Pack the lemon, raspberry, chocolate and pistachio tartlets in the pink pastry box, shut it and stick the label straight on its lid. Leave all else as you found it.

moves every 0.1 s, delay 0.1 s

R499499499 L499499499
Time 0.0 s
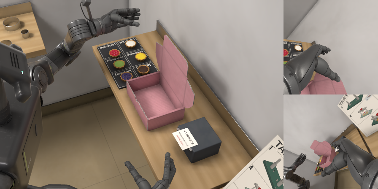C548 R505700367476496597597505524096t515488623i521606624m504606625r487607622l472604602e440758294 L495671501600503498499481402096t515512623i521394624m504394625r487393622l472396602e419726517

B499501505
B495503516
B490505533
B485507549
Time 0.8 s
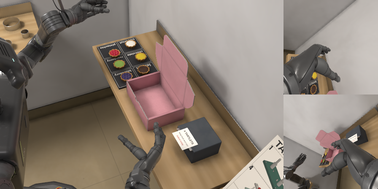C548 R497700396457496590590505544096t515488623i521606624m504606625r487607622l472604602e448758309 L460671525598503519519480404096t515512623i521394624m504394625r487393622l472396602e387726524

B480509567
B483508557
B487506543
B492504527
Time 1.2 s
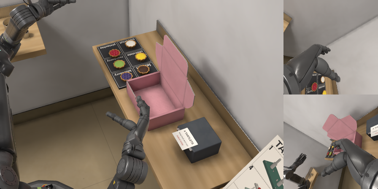C548 R485700419441496581580505559096t515488623i521606624m504606625r487607622l472604602e454758326 L425671539593503536536480409096t515512623i521394624m504394625r487393622l472396602e353726525

hold
hold
hold
hold
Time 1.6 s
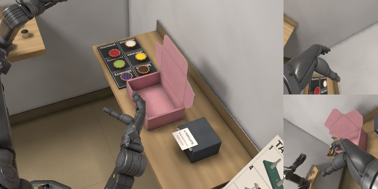C548 R484700422438496579579505562096t515488623i521606624m504606625r487607622l472604602e455758330 L420671541592503539539481410096t515512623i521394624m504394625r487393622l472396602e344726524

hold
hold
hold
hold
hold
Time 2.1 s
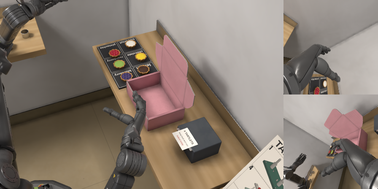C548 R484700423438496579579505562096t515488623i521606624m504606625r487607622l472604602e455758330 L420672541592503539539481410096t515512623i521394624m504394625r487393622l472396602e344726524

Li499500500m500508500r500502501
Li497500500m500530494r500525500l501510505
Li495500500m501553474r501555484l504540505
Li495500500m502551453r502559458l507562483
Lm502529457r502537446l506551456
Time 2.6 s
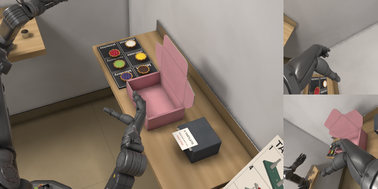C548 R484700423438496579579505562096t515488623i521606624m504606625r487607622l472604602e455758330 L420672541592503539539480410086t515512623i518395624m504427617r488423620l473411609e344726524

Lm501509476r501512463l503523457
Lm500501492r501501485l500502474
Lr501500496l500500494
Lm500500499l501500498
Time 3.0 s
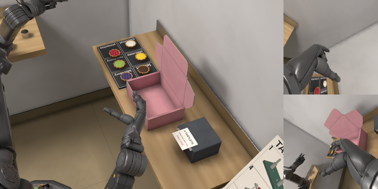C548 R484700423438496579579505562096t515488623i521606624m504606625r487607622l472604602e455758330 L420672541592503539539481410072t515512623i515395624m506456575r490460568l478461564e344726524

Lr500500499l501500498
hold
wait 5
R498495497498501500500 L504503496500500503500t500495502i500511502
R497489494495502500500 L509509493499500506500t500489502i500517502
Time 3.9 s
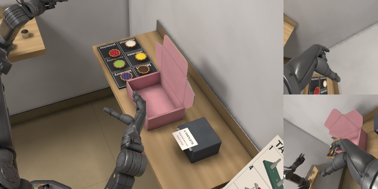C548 R484700423438496579579505562096t515488623i521606624m504606625r487607622l472604602e455758330 L420672541592504539539481410072t515512623i515395624m506456574r490460566l479461560e344726524

R495480489490504499500 L517516488498500510500t500489501i500515501
R493474486487505498500 L523521485498500513500t500488500i500504500
R493473486486505498500 L523522485498501514500t500498500i500499500e491450510
R494477488488505499500 L520522488498501513500t500490501i501512500m500500499r500500499l500500498e503469508
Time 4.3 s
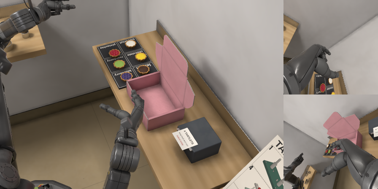C548 R482693419443509582582513556096t515488623i521606624m504606625r487607622l472604602e461750324 L427679537590518539542485411050t515498625i515410626m506456574r490460566l479461560e343716527

R495478489489505499500 L518521490497501512500t500498500i500501500m500500501r499500500l500500499e523496506
R494476487487505499500 L523524489496503514500i500500499r499500500
R494471485484505498500 L529528487496504517500t500500499m500500501r500500501l500500501
R493469483483506497500 L531531486497505518500t500491500i500512500m500500498r500500499l500500499e540513501
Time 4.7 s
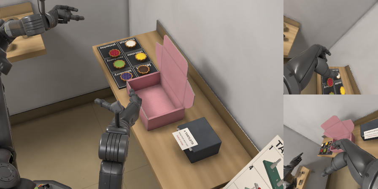C548 R480684414449524583586521547096t515488623i521606624m504606625r487607622l472604602e470736320 L436690532586536536542488410045t515495625i515413625m506456575r490460566l479461559e350711529

R494469482483507497500 L530532488497506517500t500499500i500499501m500500499r501500500l500500501e529504500
R494468481482507497500 L527532491496508517500i500497500e520502499
R495469482482506497500 L526532493496509516500m500500501l500500501e517506498
R497471482483506496500 L525530497496511515500
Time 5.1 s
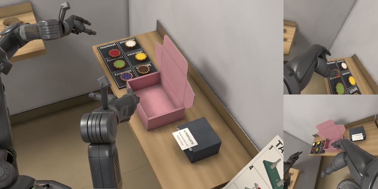C548 R478673407458546578591527532096t515488623i521606624m504606625r487607622l472604602e479714319 L448704528578558526536494407043t515493625i515414626m506456574r491460566l479461560e364714529

R499473482483506495500e503445497 L524530499497512514500
R502475480483507494500e498446492 L521528502498513513500
R505477478483507493500e493449489 L519526504499515512500
R511485475485508492500e489461484 L516523507500516511500
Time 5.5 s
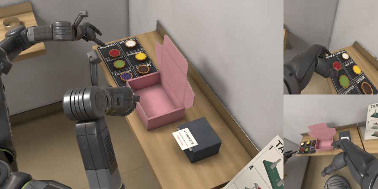C548 R479664399469566568595527517096t515488623i521606624m504606625r487607622l472604602e481691318 L457717528568573511521496402044t515494625i515413625m506456574r491460566l478461560e368717528

R519492473487508490500e485472476 L513520510501516509500
R529507473492508490500e480490463 L511519510501516508500
R536519476499507490500e477507457 L509516511502515506500
R538531480505505491500e477523458 L506510509502512504500
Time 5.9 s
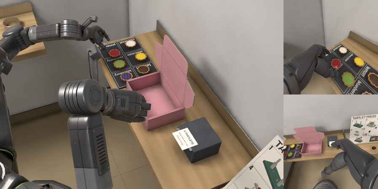C548 R489663389485579559599516503096t515488623i521606624m504606625r487607622l472604602e475680309 L462726531559581497499498400044t515494625i515412625m506456574r491460566l478461560e365717529

R538537484509504492500e479535464 L503507507502509503500
R537539488511503493500 L501503504
R536540491513503494500
R533540493514502495500
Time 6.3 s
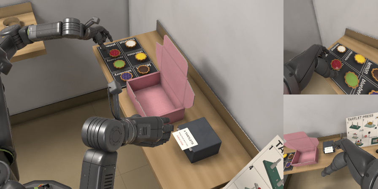C548 R505678384497572569600506499096t515488623i521606624m504606625r487607622l472604602e466691293 L464729534555583493488500401044t515494625i515412625m506456574r491460566l478461560e361716529

R530538494514502495500
R523530496511502496500
R516521498508501498500
R509511499505501499500
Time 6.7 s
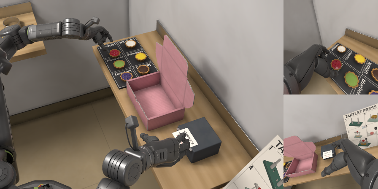C548 R517692382502560580600500497096t515488623i521606624m504606625r487607622l472604602e455699283 L464729533555583493488500401044t515494625i515412625m506456574r491460566l478461560e361716529

hold
hold
hold
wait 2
R498498500 L499498499
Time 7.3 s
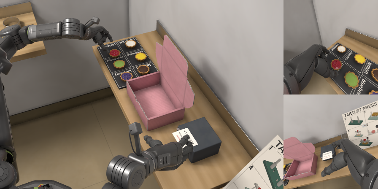C548 R518694382503557582600500496096t515488623i521606624m504606625r487607622l472604602e454700282 L464729533555583493488500401044t515494625i515412625m506456574r491460566l478461560e361716529

hold
hold
R499498500
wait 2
L501504499
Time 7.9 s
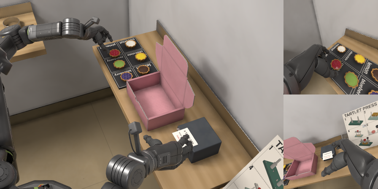C548 R518694382503557582600500496096t515488623i521606624m504606625r487607622l472604602e454700282 L464729533555583493488500401044t515494625i515412625m506456574r491460566l478461560e361716529

L503509499
L505514499
L506516499
L506516499
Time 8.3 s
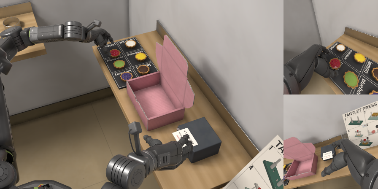C548 R518694382503557582600500496096t515488623i521606624m504606625r487607622l472604602e454700282 L465733533555583493488500401044t515494625i515412625m506456574r491460566l478461560e362718529

L505514499t500499500i500504500
L504512499t500497500i500506500
L503510499
L502505499t500497500
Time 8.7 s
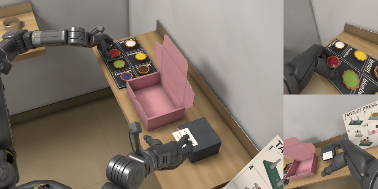C548 R518694382503557582600500496096t515488623i521606624m504606625r487607622l472604602e454700282 L468739533555583493488500401041t515492625i515417625m506456574r491460566l478461560e363721528

Lt500497500
hold
L499499500t500497500i500503500
Lt500497500i500505500
Lt500496500i500505500
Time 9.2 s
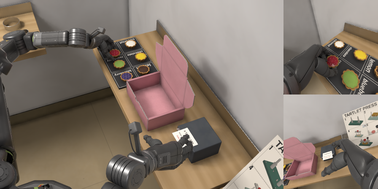C548 R518694382503557582600500496096t515488623i521606624m504606625r487607622l472604602e454700282 L468740533555583493488500401035t515488625i515420625m506456574r491460566l478461560e364722527

Li500505500
Lt500496500i500505500
Lt500496500i500505500
Lt500497500i500502500l501500499
Lt500495499i500505499m500500497r499500498l501499498
Lr499500497l501500497
Lt500493499i500507499m500500497
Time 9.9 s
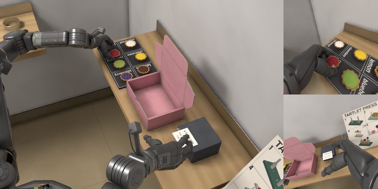C548 R518694382503557582600500496096t515488623i521606624m504606625r487607622l472604602e454700282 L468741533555583493488500401029t515485625i515425625m506456574r490460565l479461559e364722527

Lm500500497r500500497l500500497
Lm500500497r500500497
Lm500500497l500499498
hold
L497494500m500500498r500499499l500499498
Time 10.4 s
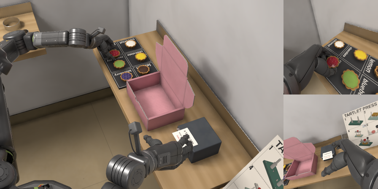C548 R518694382503557582600500496096t515488623i521606624m504606625r487607622l472604602e454700282 L468741533555583493488500401027t515483624i515427625m506456568r490460561l479460555e364722527

L494487500
L495478497
L501472490r500499499
L514472480e529498498
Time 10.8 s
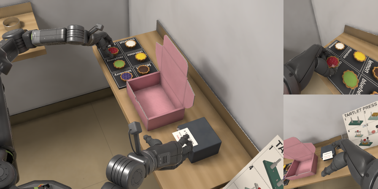C548 R518694382503557582600500496096t515488623i521606624m504606625r487607622l472604602e454699282 L467735532556583493488500401026t515483624i515427625m506456567r490459560l478460553e363720528

L529478470e546503493
L539484463e558505487
L541487460e560504483
L540486460e558500480
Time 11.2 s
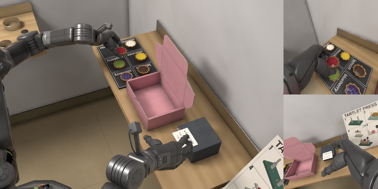C548 R518694382503557582600500496096t515488623i521606624m504606625r487607622l472604602e454699282 L479727520555583493488499401026t515483624i515427625m506456567r490459559l478459553e380721525

L539486461501499500500e555497477
L538487460e552494473
L538489457e549493470
L536490456500500499500e545492469
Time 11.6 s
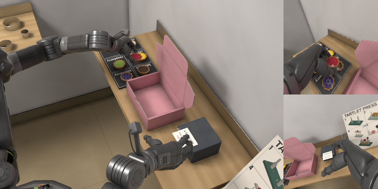C548 R518694382503557582600500496096t515488623i521606624m504606625r487607622l472604602e454700282 L495722504555583494489500401026t515483624i515427625m506456567r490459559l478459553e403720516

L534492454e542492467
L530494453e538492465
L528496450e535492463
L525497448t499494499i501506499e532490462
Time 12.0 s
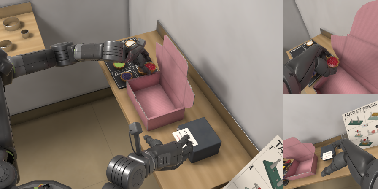C548 R518694382503557582600500496096t515488623i521606624m504606625r487607622l472604602e454700282 L509719485555583494489500401026t515483624i515427625m506456567r490459559l478459553e420717503

L523498448e529483465
L522499449e527482463
L523500448e525486458
L520507455e520495459
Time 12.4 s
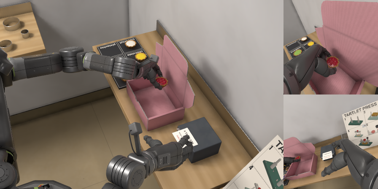C548 R518694382503557582600500496096t515488623i521606624m504606625r487607622l472604602e454700282 L520719463555583494489500401025t514482624i515428625m506456567r490459559l478459553e432711488

L514520467e511505470
L507532482e503515484
L502538493t501495500e498520493
L499535500e496520499
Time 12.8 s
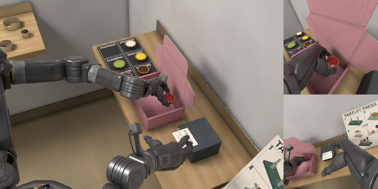C548 R518694382503557582600500496096t515488623i521606624m504606625r487607622l472604602e454699282 L525729451555583494489500401025t514482624i515428625m506456567r490459559l478460553e437712476

L498527502e496515500
L498520501t500497500i500503500
L498514500t499500500i500499500
L498510500t500501500
